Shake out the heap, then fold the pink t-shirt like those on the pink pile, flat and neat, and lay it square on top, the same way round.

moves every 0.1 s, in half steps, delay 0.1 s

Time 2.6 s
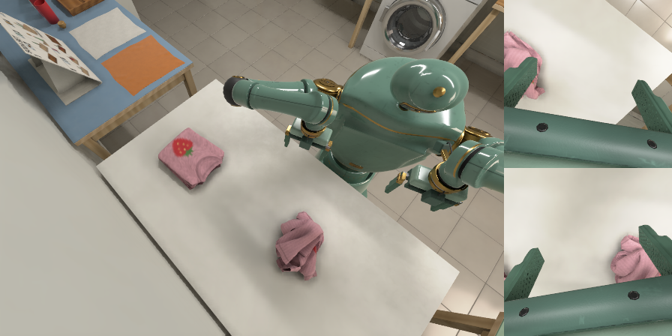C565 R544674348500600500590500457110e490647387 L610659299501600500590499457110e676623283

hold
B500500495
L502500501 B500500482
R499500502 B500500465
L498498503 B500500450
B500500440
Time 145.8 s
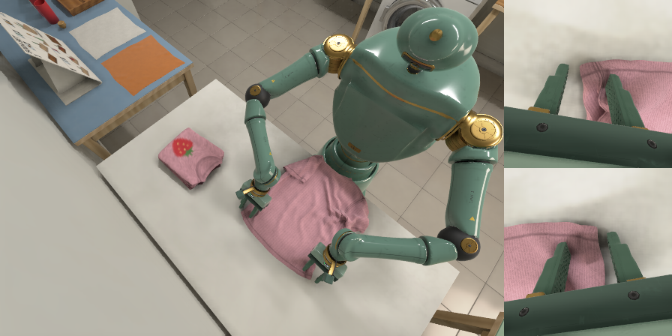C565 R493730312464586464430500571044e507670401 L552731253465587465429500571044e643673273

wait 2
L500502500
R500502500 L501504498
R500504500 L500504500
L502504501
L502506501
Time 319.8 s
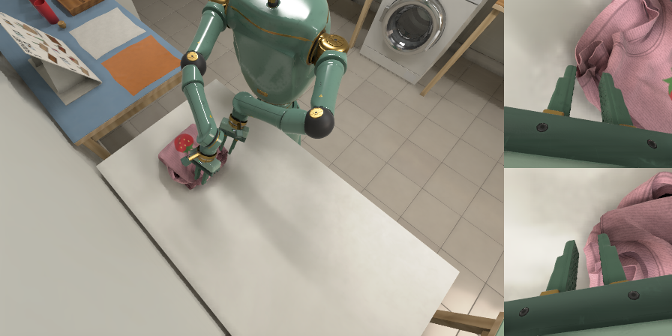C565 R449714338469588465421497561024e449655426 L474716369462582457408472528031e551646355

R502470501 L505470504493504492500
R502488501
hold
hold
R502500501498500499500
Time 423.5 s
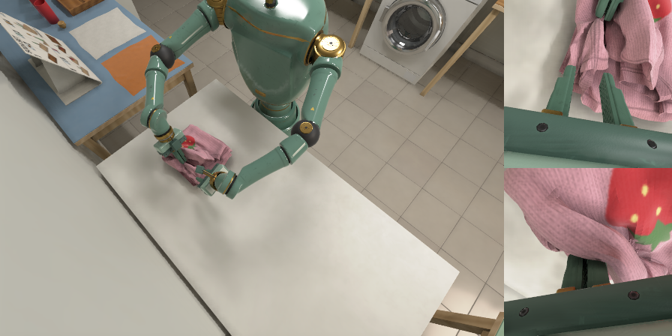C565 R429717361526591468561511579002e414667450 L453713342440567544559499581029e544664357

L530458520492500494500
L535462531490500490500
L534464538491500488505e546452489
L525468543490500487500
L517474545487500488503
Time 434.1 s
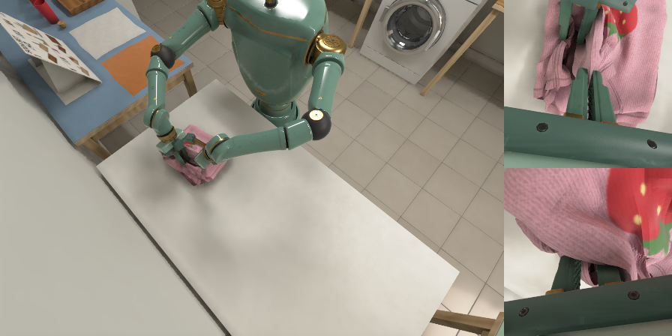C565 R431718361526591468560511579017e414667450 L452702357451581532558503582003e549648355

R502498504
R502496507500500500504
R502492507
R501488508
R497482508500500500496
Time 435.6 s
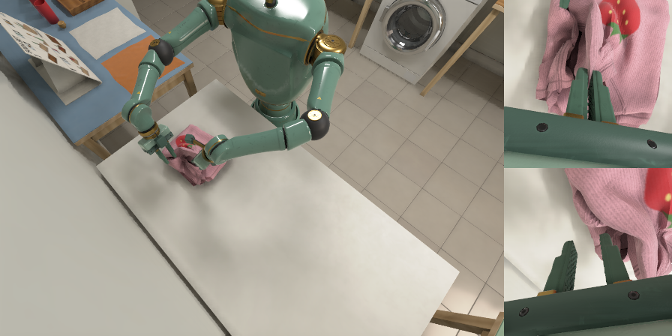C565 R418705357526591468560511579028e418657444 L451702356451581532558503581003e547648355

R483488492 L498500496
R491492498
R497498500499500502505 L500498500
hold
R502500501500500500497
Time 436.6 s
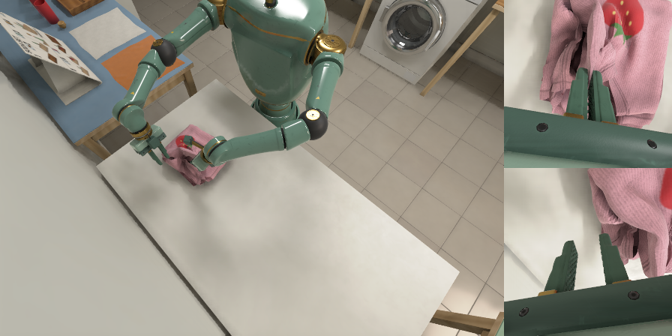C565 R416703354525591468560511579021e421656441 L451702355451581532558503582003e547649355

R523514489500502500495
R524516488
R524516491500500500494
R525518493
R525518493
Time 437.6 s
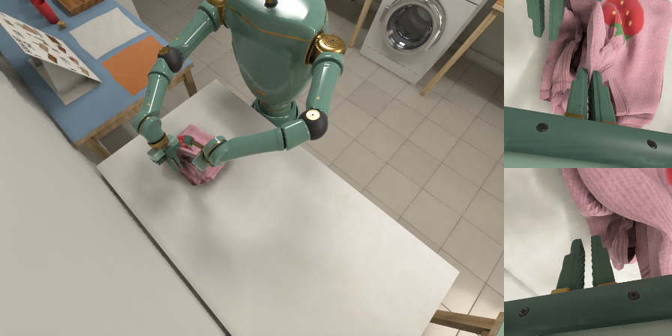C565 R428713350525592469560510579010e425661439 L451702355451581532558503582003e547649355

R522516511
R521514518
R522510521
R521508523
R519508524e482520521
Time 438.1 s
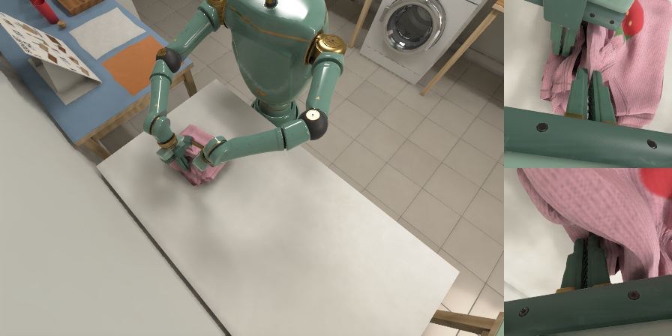C565 R434717354525591468561511579003e419666444 L451702355451581532558503582003e547649355

R514506521
R511504516
R506500509
hold
hold
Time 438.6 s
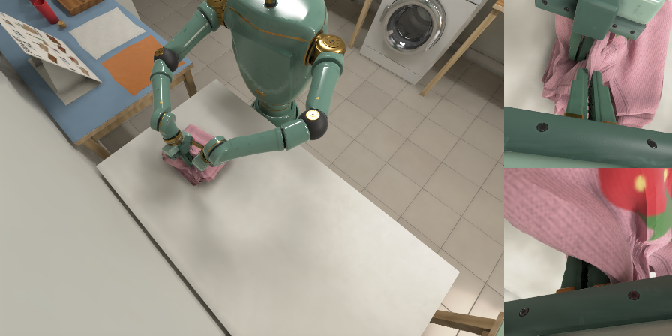C565 R437719358525591468561511579003e417668447 L451702355451581532558503581003e547649355

R502500501
hold
R496500495
R493498490
R490488490
R488478493
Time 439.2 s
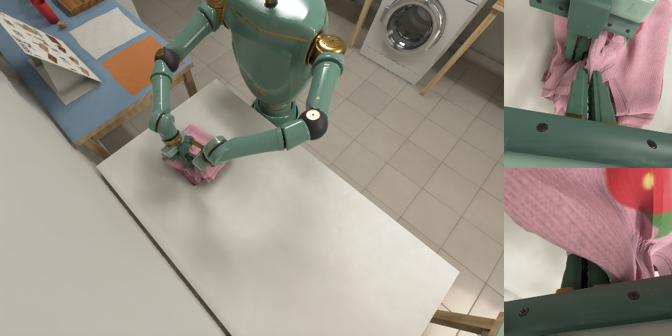C565 R436718357526591468560510579003e418668446 L451702355451581532558503582003e547649355

R488470496
R484468498500500500505
R480470497
R475474497500500500506
R472476497
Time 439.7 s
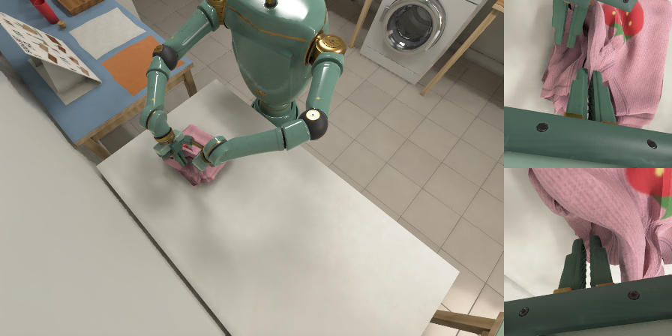C565 R430710355526591468560510579011e418662444 L451702355451581532558503582003e547649355

R470480497500500500505
R470482497
R470482497499500502505
R470482500
R469484502500500500506
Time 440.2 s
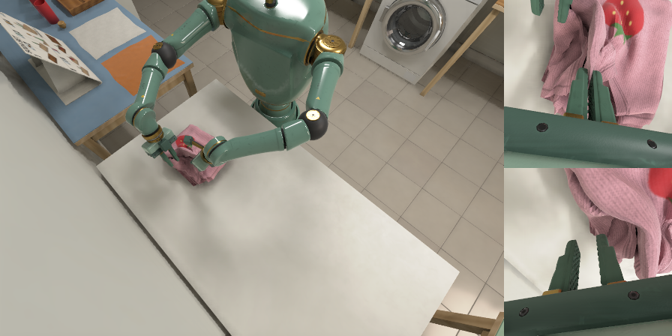C565 R422705354526591468560511579021e419659443 L451702355451581532558503582003e547649355

R468484503
R469486505502500501503
R475490504
R482492501
hold
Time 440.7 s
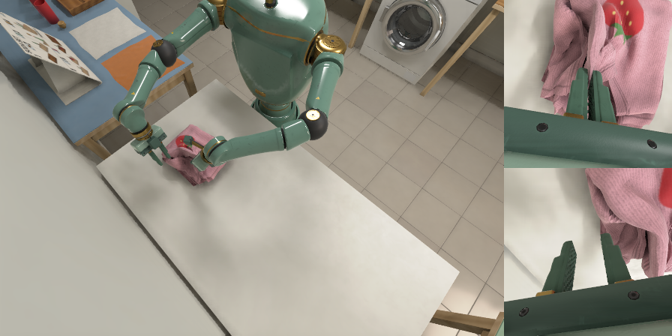C565 R415702355526591469560510579030e420655441 L451702355451581532558503582003e547649355

hold
R500498503
hold
hold
L496498495
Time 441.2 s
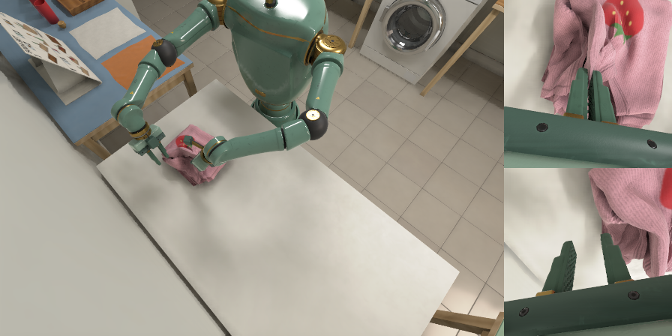C565 R414702355526591469560510579030e420655441 L451702355451581532558503582003e547649355

L491498488
L488500483502502501500
L486500479
L485502476503500500500
L486506479506500499500
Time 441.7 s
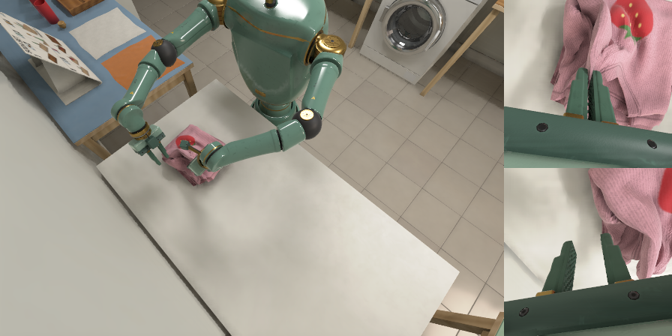C565 R414702355525591469560510579030e420655441 L447703350451581534559502581003e541650357

L487512480506502499500
L489516482507502500500
L491516486506502499500
L494514491504502498500
L497508498
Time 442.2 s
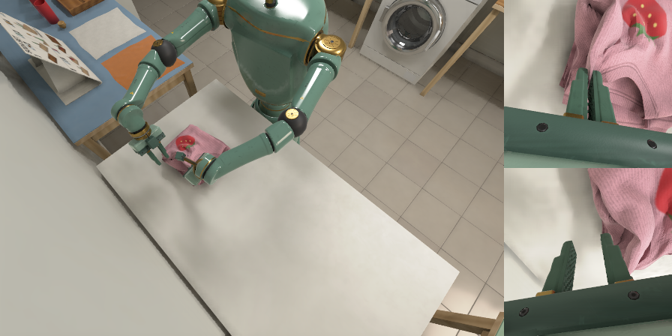C565 R414702355526591469560510579030e420655441 L445707345453579539560497580003e531654362

hold
hold
hold
L500498500
L501498498
L504500495
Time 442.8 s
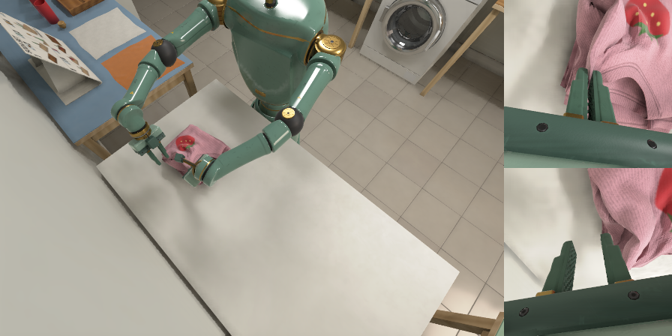C565 R414702355526591469560510579030e420655441 L444707345453579539560496580003e531655362

L504504491
L504506488502498501500
L504508488500498503500
L505510486
L506512489499500504500
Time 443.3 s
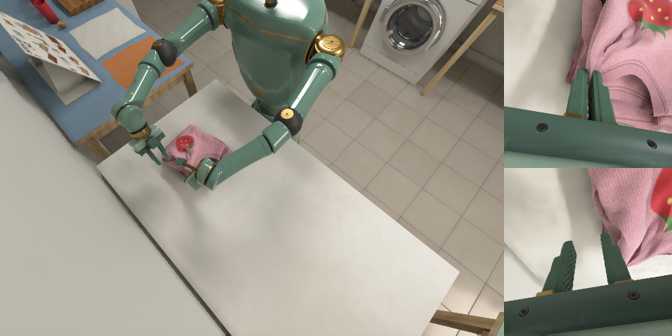C565 R414702355526591469560510579030e420655441 L445709342451578539560497580003e530656363

L503514492499498504500
L503512492499498504500
L502510494499498504500
hold
L502502501
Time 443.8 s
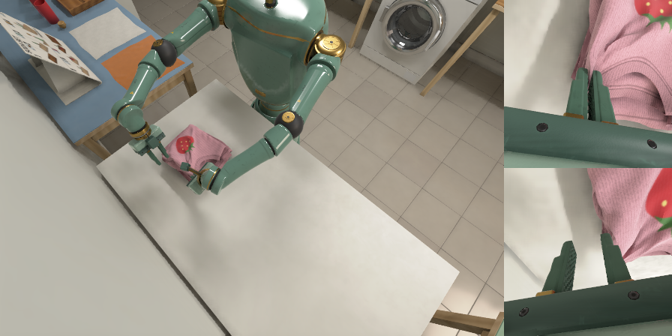C565 R414702355526591469560510579030e420655441 L446712340448576538559500581003e531659362

hold
hold
hold
L500498500
R499498502499498502504
R498496503499492504500
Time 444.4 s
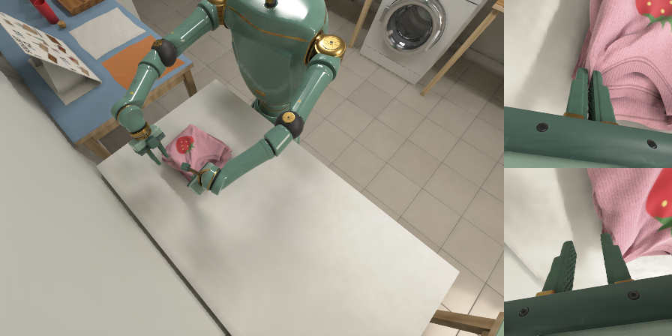C565 R414702355525591468560511580034e420655442 L446713340448577538559500581003e531659362

R498494506498482509500
R500490507498474513500
R497490510499472514500
R497490510499470514500
R498490509498470516505
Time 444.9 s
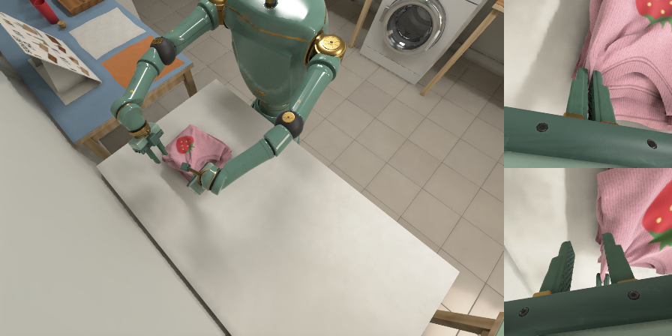C565 R413701357522593472542517589034e420653442 L446713340448577538559500581003e531659362

R497490510498470516500
R497490510498470516500
R497492510498470516500
R497494510499470514500
R497496510499470514500
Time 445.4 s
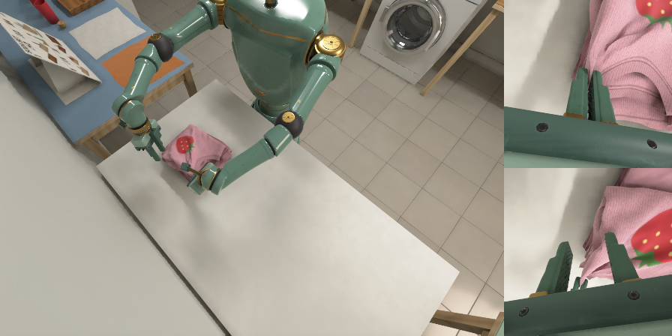C565 R412699359515596476509523597039e418650443 L446713340448577538559500581003e531659362

R498496509498470516504
R498496509498470516500
R499496512498472516500
R499498512499472514500
R499498512499470514500
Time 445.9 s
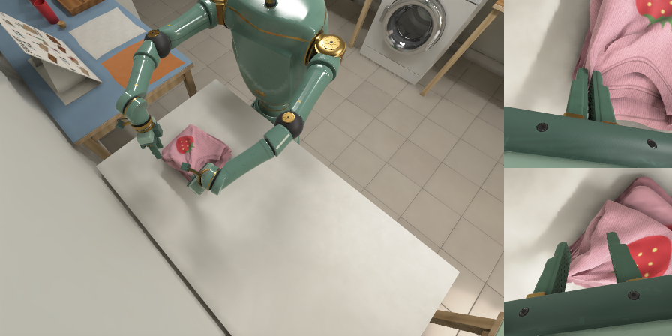C565 R412698362507597477478524595043e415648446 L446713340448577538559500581003e531659362

R500498510498470516500
R500498510498470516505
R500500510499470514500
R502500511499470514500
R502498511498470516500
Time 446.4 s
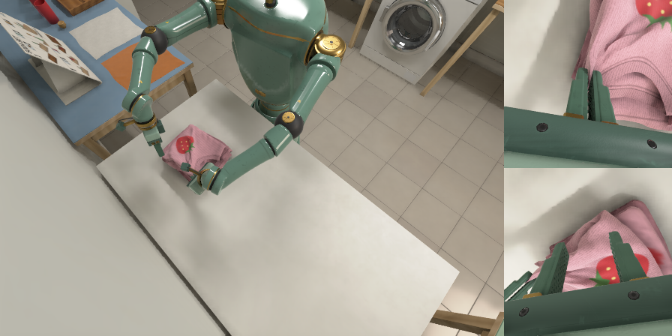C565 R412698364499597477449520584048e413647449 L446713340448577538559500581003e531659362

R502498511498470516500
R502500511499470514500
R502500511499470514505
R503500512498470516500
R503500512498474513497
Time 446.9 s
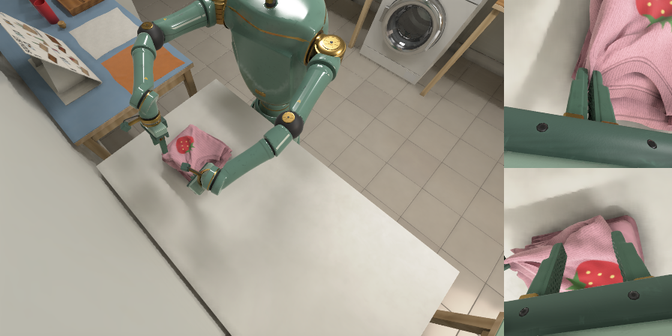C565 R412699367493596474428513568053e410646452 L446713340448577538559500581003e531659362

R503500510498480509500
R501500506499488504500
hold
hold
R502498501500500500500
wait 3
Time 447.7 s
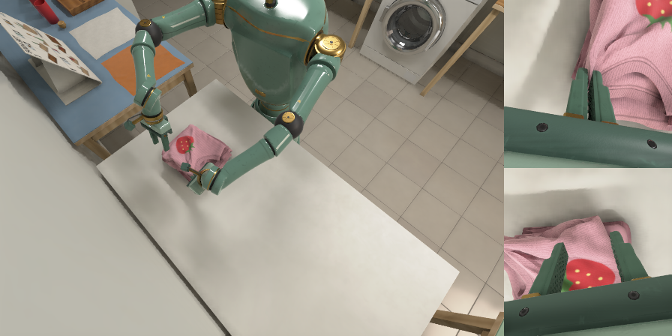C565 R412699369490596472419508558050e408645455 L446713340448577538559500581003e531659362

R499506502500500500503
R494516501498500499494
R490526503497500498500
R490530503496500495492
R493534502495498494500
R494534501494498495500
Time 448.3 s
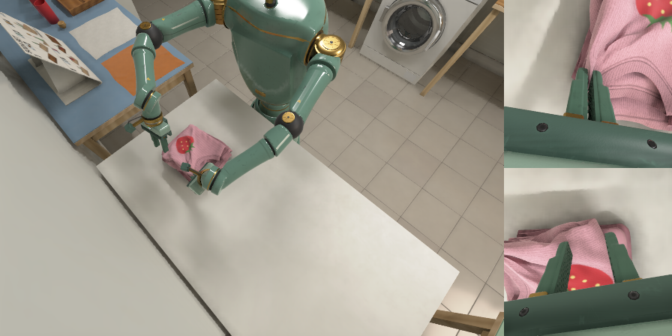C565 R410705369493595470419512557039e406650457 L446713340448577538559500581003e531659362

R497536500
R498534499498500499500
R500534500
R503534500498500499503
R503528500
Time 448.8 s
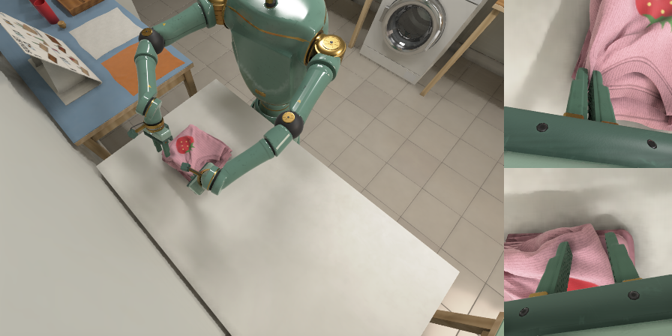C565 R409715369495595468419515556039e406657457 L446713340448577538559500581003e531659362

R503520500500500500495
R503510500
hold
hold
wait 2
R500502503500500500493
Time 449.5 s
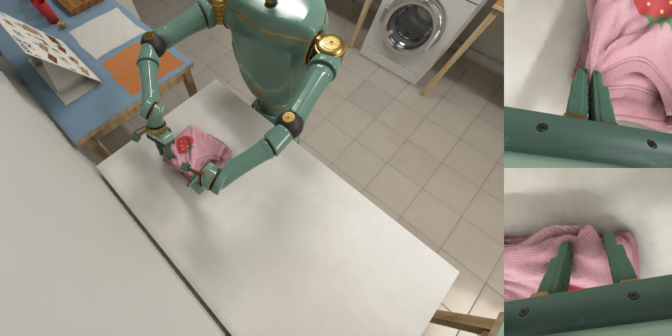C565 R410718368496595468419515556037e407658457 L446713340448577538559500581003e531659362

R502500501
R503498500500500500490
R503498500
R503498500502500501490
R503498500
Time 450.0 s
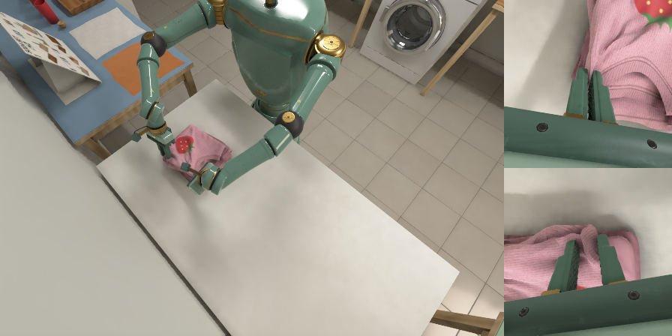C565 R410718368496594467419516556022e407658457 L446713340448577538559500581003e531659362

R503500500500500500500
hold
hold
R502498501500500500494
R502498501500500500494
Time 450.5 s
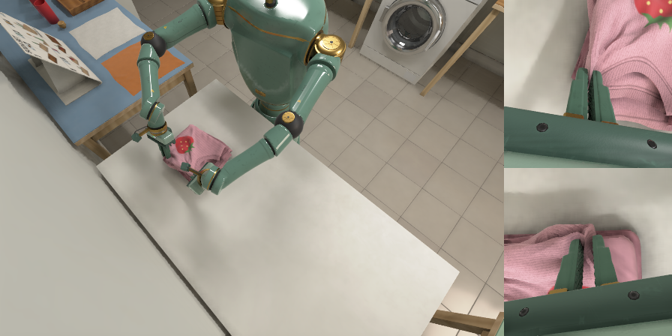C565 R411718368496595468419516556005e407658456 L446713340448577538559500581003e531659362

hold
R500500500
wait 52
R499496502 L502500501
R496492505 L500500503
R495490506 L500502503499502502500
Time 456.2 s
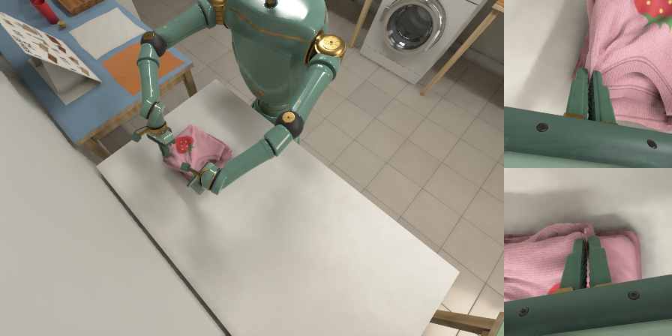C565 R410717368496595468419516556005e407657457 L446713340448577538559500581003e531659362

R494492508 L499502504
R493494512 L498502506
R492498514 L496502505
R489498514 L495504506
R492500514 L495504506
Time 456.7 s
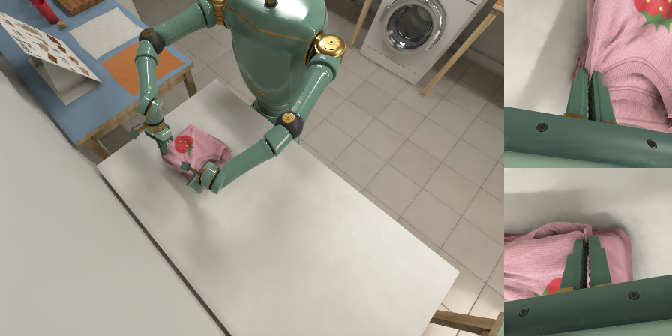C565 R408716370496594467419516556005e405657459 L445714341448576538559500581003e531660362

R493500512 L498502506
R493500510 L499500504
hold
R499498504
hold
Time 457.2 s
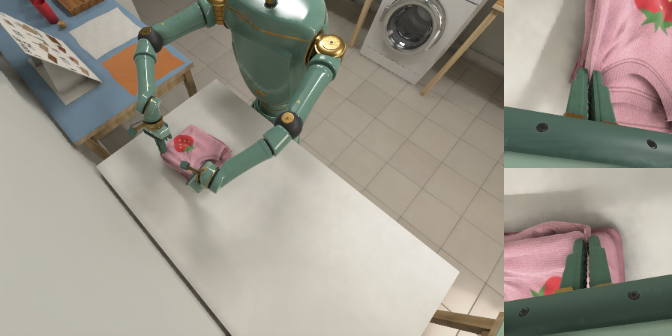C565 R407716373496594467419516556005e404657462 L444714342448576538559500581003e531660363

R499498502502500501500
hold
hold
hold
R499500504 L499502504501500498500
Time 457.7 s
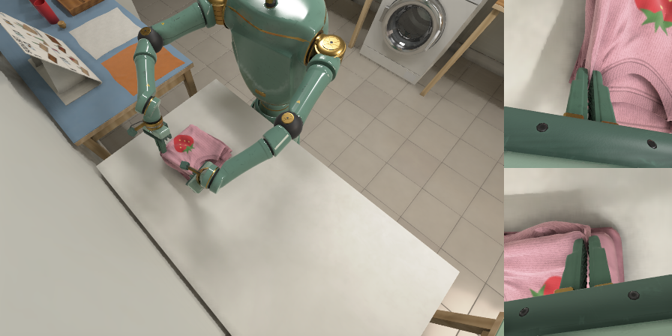C565 R407716373496595468419515556005e404657461 L444714342448576538559500581003e531660363

R499500504500500500500 L495506506501498498500
R498500506 L494508508497498500500
R498500506 L494506505496498502514
L494504501495498504506
R498498503 L494502498495498504500
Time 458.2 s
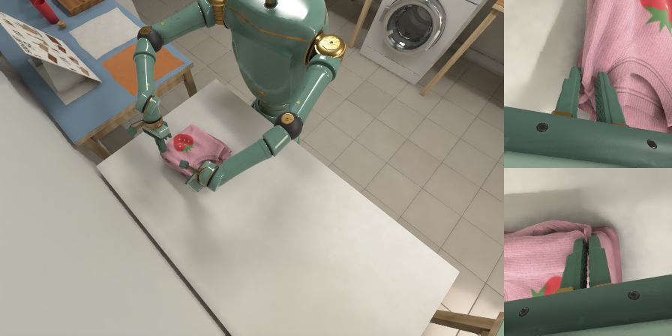C565 R406716374496595468419516556005e403657462 L443716343447577536558503581009e531661363

L495500496494498505509
L496498495494496505513
L496498495
L495498496
L496494495
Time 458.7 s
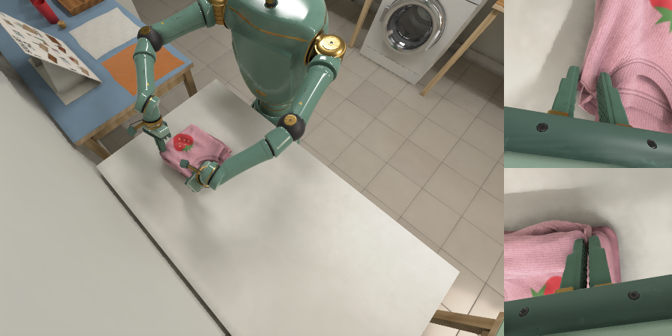C565 R406716374496595468419515556005e403657462 L441717341444577532556507582022e532661362

L499490492
L504484491
R499500502 L509478492500500500505
R498500503 L518470493
R498498506 L524464495500500500504
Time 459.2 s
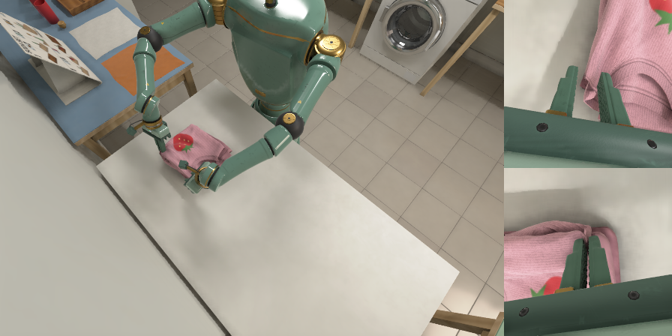C565 R406716374496595468419515556005e403657463 L443712339444577532556507582027e533659361

R498498506 L528462503
R496498505 L529460511500500500504
L530462520
L527466525
L517480518
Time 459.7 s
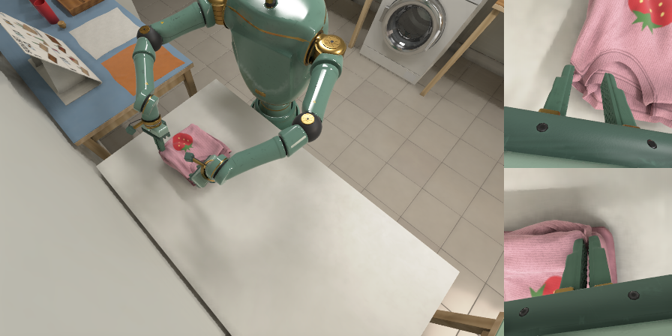C565 R405716375496595468419516556005e403657463 L449703342444577531556508583032e544654356

hold
R499500502
hold
L500498503
L503494510498494499500
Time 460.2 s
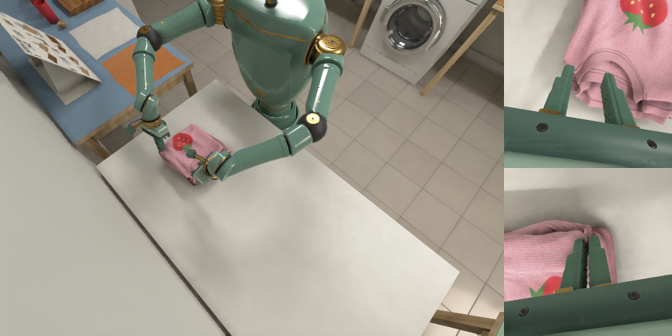C565 R405716375496595468419515556005e402657463 L451701343444577531556507583032e547652355

L506492519500486497505e522480494
L509490529499478494500
L510486537500472493503
L509488544500468493500
L509488544500468493500
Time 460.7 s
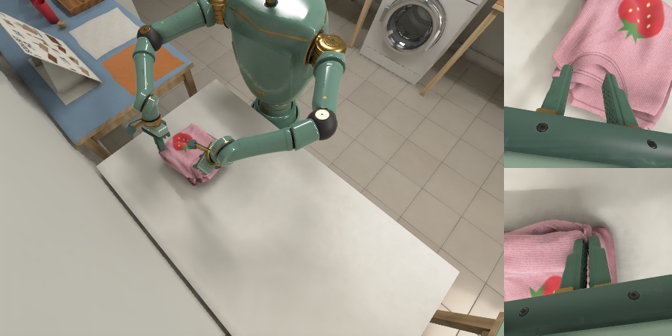C565 R405716375496595468419515556005e403657463 L452699351442580518537505593035e554645354

L508490543500468493500
L506490542502468494500
L505492541502468494500
L505492541500468493503
L503494540500468493500
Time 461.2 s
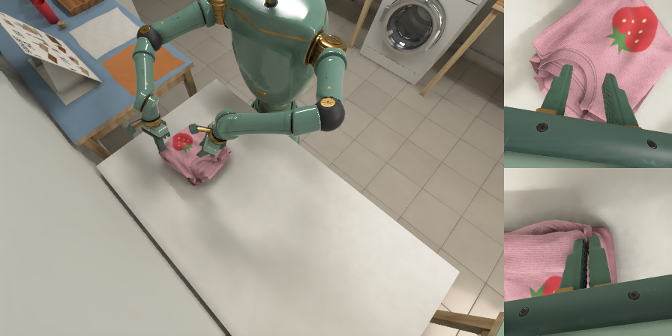C565 R405716375496595468419515556005e403657463 L454697361444583503511504599035e555636355

L501496538500468493500
L498498536500466493500
L497498535500466493503
L495498536500468493500
L494500535500468493500
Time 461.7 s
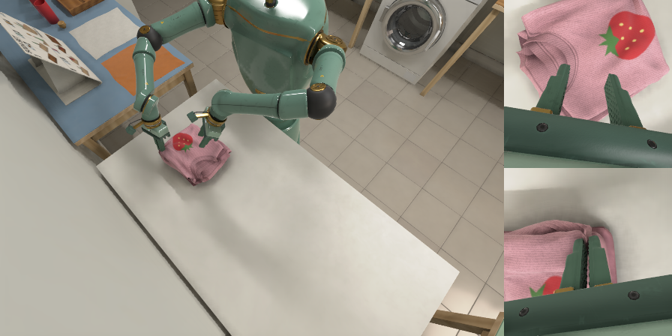C565 R405716375496595468419515556005e403657463 L453696371452586485478505597041e545626360

L494502535500468493500
L494502535500468493503e448478533
L493502537500468493500
L493502537500468493500
L490500537500468493500
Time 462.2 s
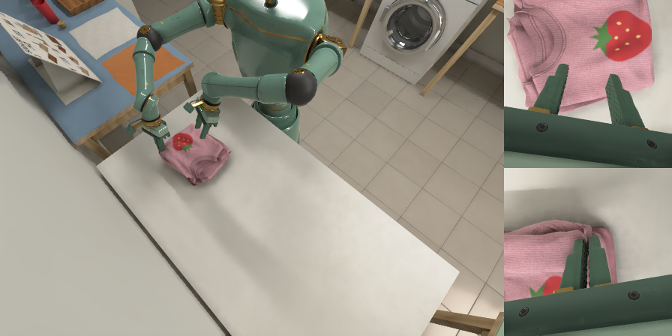C565 R405716375496595468419515556005e403657463 L451697381464589472450507586044e531621368

L488502536500468493503
L487504535500468493500
L487504535500468493500
L487506535500468493500
L485506534499470494503
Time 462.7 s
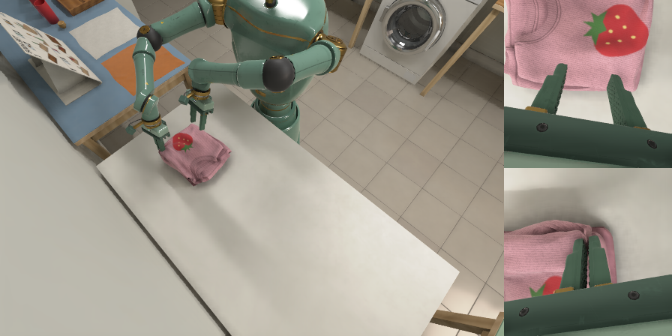C565 R405716375496595468419515556005e403657463 L447698389478591464429510569047e520620377

L487504528499476494500
L490502520501482496500
L494502511
L498500503500498500500
hold
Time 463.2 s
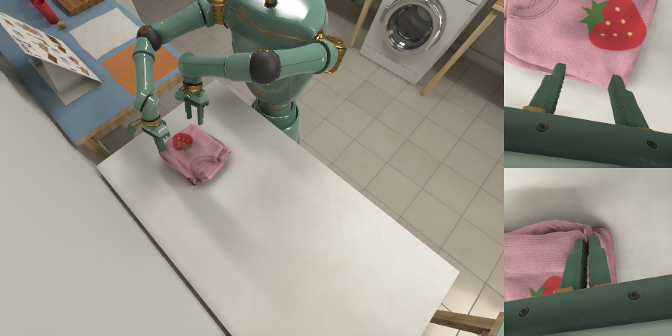C565 R405716375496595468419515556005e403657463 L444699394488592462418513556050e511622386

hold
L494504505499500502503
L484512511498500503493
L475522517496502505500
L470528520497502508496
L471532519496500509500
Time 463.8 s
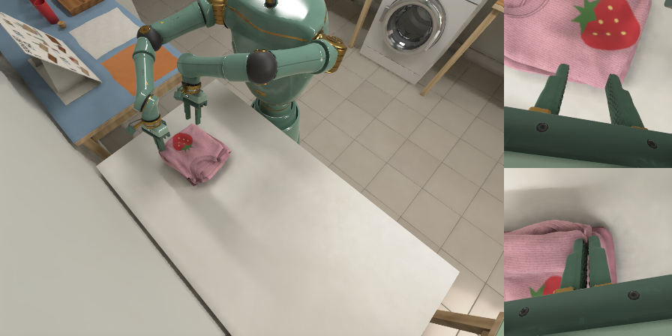C565 R405716375496595468419515556005e403657463 L441701396486591460419512557043e508625388

L475534514496502509500
L481534508497502508500
L489536504498500506497
L492540501
L494542501e496542492
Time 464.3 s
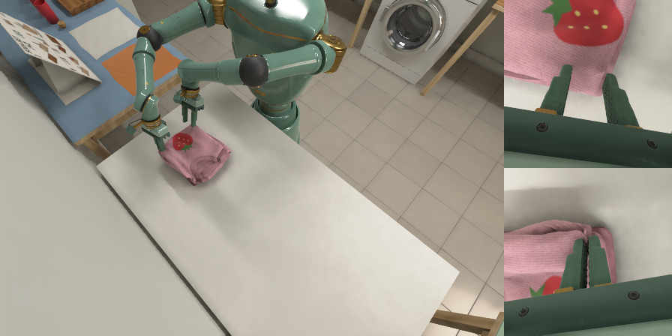C565 R405716375496595468419515556005e403657463 L435712399480588457418509557036e503634392

L497534500e496540492
L498524499
L500512500
hold
hold
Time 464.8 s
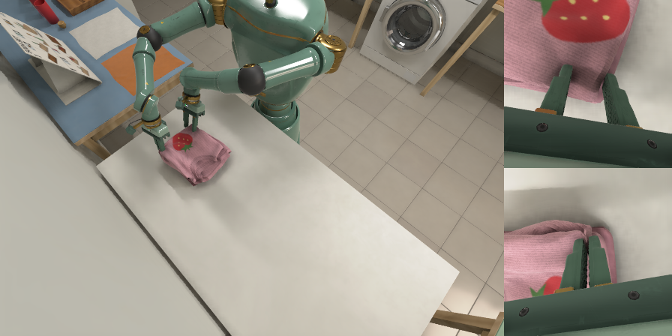C565 R405716375496595468419515556005e403657463 L434719399480588457418509557036e502640391

hold
hold
L500500500500502500490
L501502498502502501490
L503502500502500501490
L503500500
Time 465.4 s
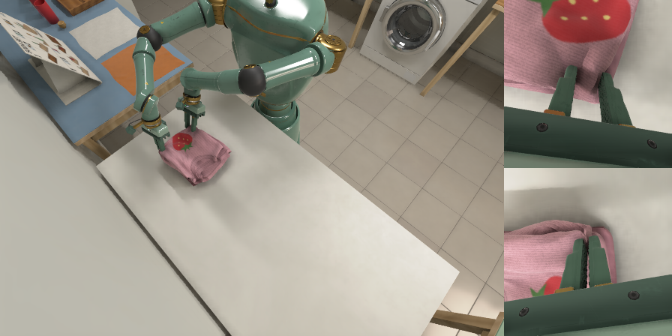C565 R405716375496595468419515556005e403657463 L434720399479588458418508557018e502640391

hold
L501498498500500500492
hold
L502500501
L502500501500500500494
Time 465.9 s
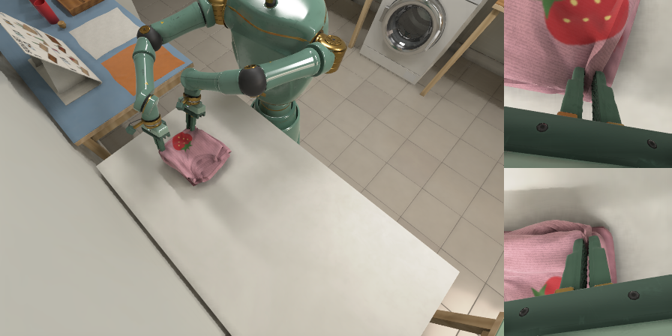C565 R405716375496595468419515556005e403657463 L434719398479588458418508557011e503640390

L502500501500500500494
L500498500
hold
hold
L500500500500500500490
hold
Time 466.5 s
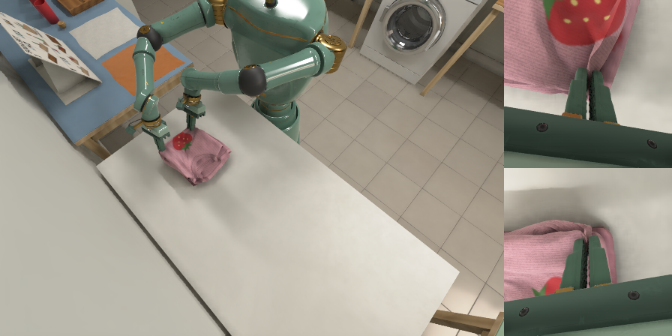C565 R405716375496595468419515556005e403657463 L434719398479588458418508557005e503640390

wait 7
L500498503
L499494504
R502500501 L498494506
L495494506497500500500
L494496508
